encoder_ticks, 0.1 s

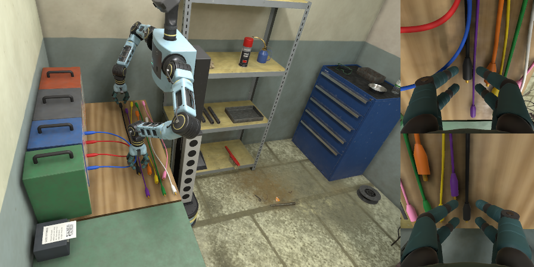R joints 23 82 -73 125 48 -59 55, 263 -328 922, 0 -4 -100, 100 0 0, 29, tips 19 -23 131, 19 22 131, -19 23 131, -19 -23 131. L joints 14 71 -65 124 41 -67 57, 265 282 903, 0 5 -100, -100 5 0, 29, tips 18 23 131, 19 -23 131, -19 -23 131, -19 23 131. Torso joints 894. Base. Camera 457 1322 1916, -36 -72 -60, -93 35 13
2310,2982,1213,3472,2593,1379,2678,29,19,-23,131,19,22,131,-19,23,131,-19,-23,131,2210,2855,1306,3453,2513,1289,2691,29,18,23,131,19,-23,131,-19,-23,131,-19,23,131,894,0,0,2048

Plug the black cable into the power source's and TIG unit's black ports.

2292,2941,1201,3411,2568,1406,2678,29,19,-23,131,19,22,131,-19,23,131,-19,-23,131,2200,2809,1293,3390,2486,1311,2679,29,18,23,131,19,-22,131,-19,-22,131,-19,23,131,894,0,0,2048
